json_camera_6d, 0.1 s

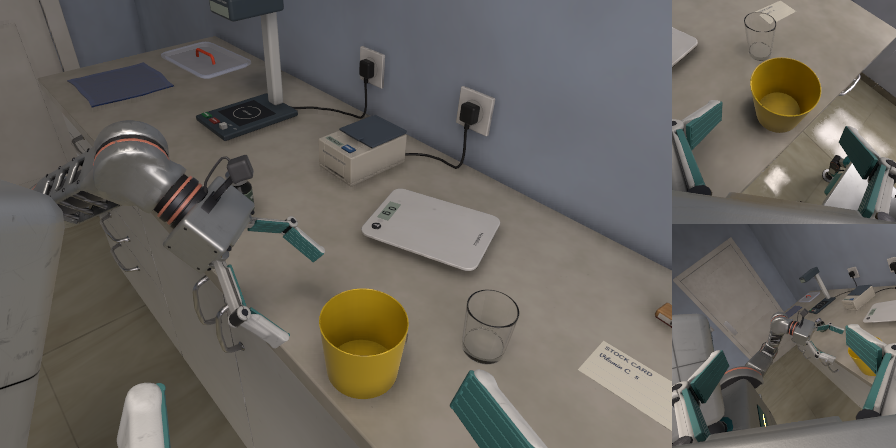R -2 74 226, -36 -51 78, 88 10 47, 144. L -42 92 669, 75 62 24, -25 60 -76, 144. Camera 1520, -1 -79 -61
{"right": {"position": [-0.002, 0.074, 0.226], "rotation": [0.321, -0.853, -0.412, 0.876, 0.102, 0.471], "gripper": 0.144}, "left": {"position": [-0.042, 0.092, 0.669], "rotation": [0.619, -0.508, -0.599, -0.249, 0.597, -0.763], "gripper": 0.144}}

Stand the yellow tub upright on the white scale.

{"right": {"position": [-0.003, 0.074, 0.226], "rotation": [0.321, -0.853, -0.412, 0.876, 0.102, 0.472], "gripper": 0.144}, "left": {"position": [-0.037, 0.096, 0.671], "rotation": [0.618, -0.509, -0.599, -0.249, 0.596, -0.763], "gripper": 0.144}}
